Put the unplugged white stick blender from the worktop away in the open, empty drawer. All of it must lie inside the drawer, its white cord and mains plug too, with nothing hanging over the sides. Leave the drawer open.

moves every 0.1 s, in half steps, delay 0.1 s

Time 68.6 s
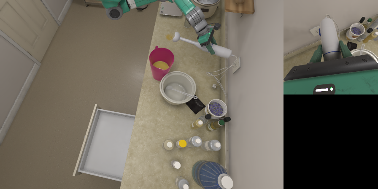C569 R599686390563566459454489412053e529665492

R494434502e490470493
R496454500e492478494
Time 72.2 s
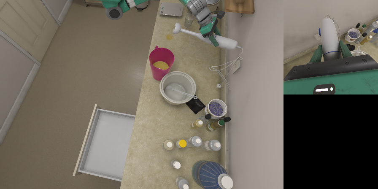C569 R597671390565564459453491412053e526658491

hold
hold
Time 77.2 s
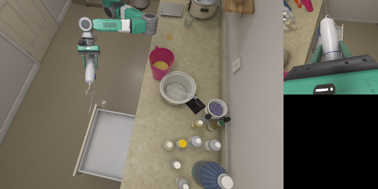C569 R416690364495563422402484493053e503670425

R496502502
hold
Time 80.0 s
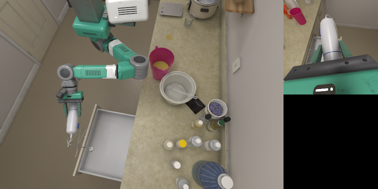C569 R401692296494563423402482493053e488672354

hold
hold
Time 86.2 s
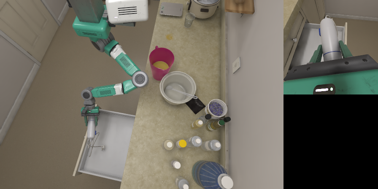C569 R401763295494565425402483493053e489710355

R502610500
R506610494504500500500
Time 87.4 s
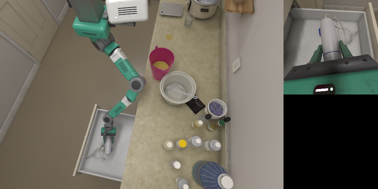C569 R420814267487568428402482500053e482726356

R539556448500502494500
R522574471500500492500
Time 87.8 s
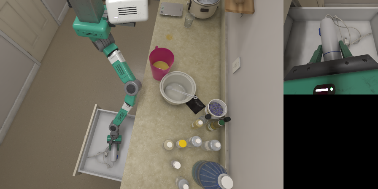C569 R429827256489569428401486502053e473732352

R504566500500498494500
R502550500500498496500
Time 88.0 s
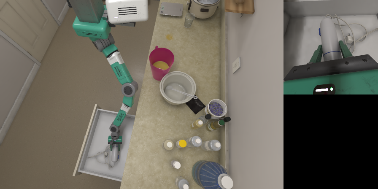C569 R429836255491569428401489502053e468739354

R504538498
R502530500
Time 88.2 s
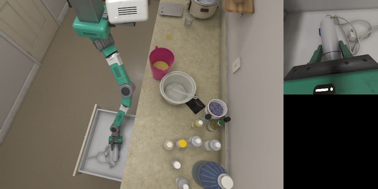C569 R429842255492569428400490502053e463743354

R502516498
hold
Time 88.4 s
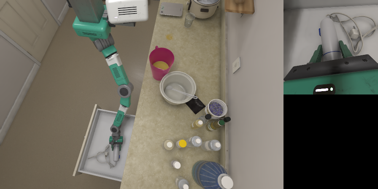C569 R429846256492569428400490502053e460746355

hold
hold
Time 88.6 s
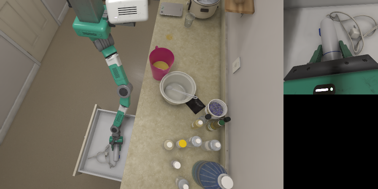C569 R429846256492569428400490502053e459746355

R502502498500500498529
hold
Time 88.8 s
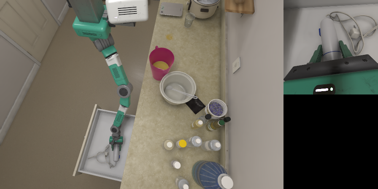C569 R429846256492569428400490502053e459746355

hold
hold
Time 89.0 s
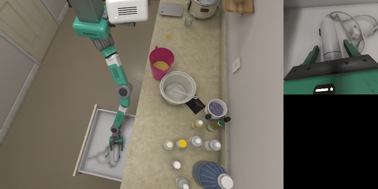C569 R429847255493569428400491502082e459746355

R500494502
R500480502
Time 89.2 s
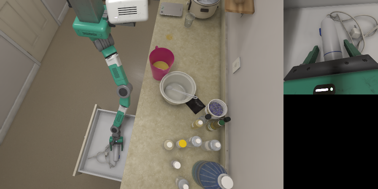C569 R429847255493569428400491502082e459746355

R502460504
R500442506
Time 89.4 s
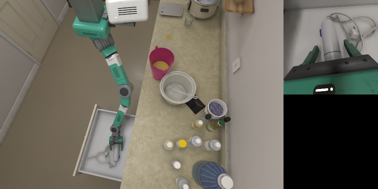C569 R429844256493569428400491502082e461745355

R497426510
R493412514
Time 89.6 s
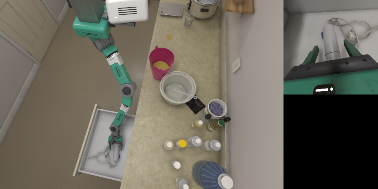C569 R429837257493569428400491502082e466741354

R489402515
R483402517
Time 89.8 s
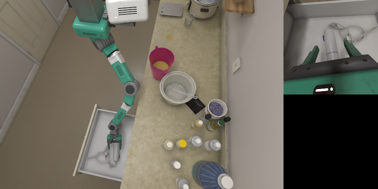C569 R428827258493569428400491502082e473734354

R477402517e535424486
R469404516
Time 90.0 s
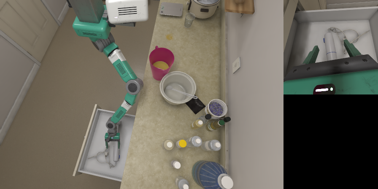C569 R426817260493569428400491502082e478727353

R467412514
R467424514
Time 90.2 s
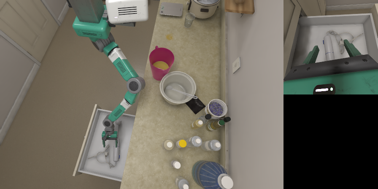C569 R423807262493569428400491502082e481719351

R473438513
R479456509
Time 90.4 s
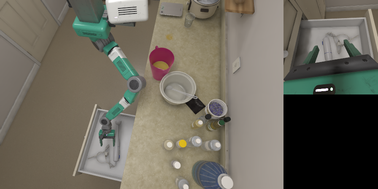C569 R420799264493569428400491502082e482713350

R488474505
R492488502
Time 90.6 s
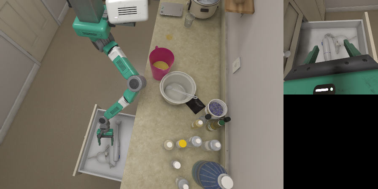C569 R418795265493569428400491502082e483710350

hold
hold
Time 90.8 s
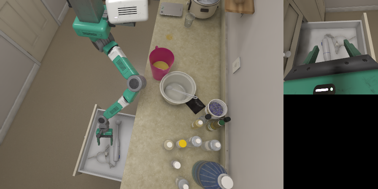C569 R418795265493569428400491502082e483709349

hold
hold
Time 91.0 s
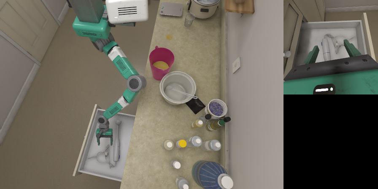C569 R418795265493569428400491502082e483709349

hold
hold
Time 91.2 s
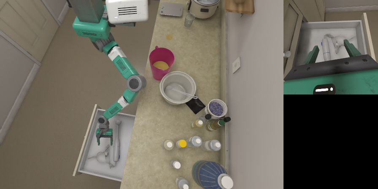C569 R418795265493569428400491502082e483709349

hold
hold
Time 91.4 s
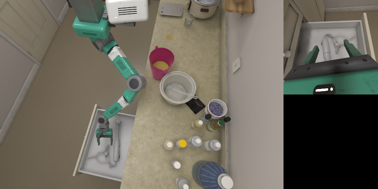C569 R418795265493569428400491502082e483709349

hold
hold
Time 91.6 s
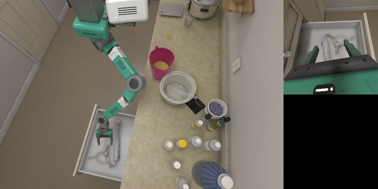C569 R418795265493569428400491502082e483709349

done
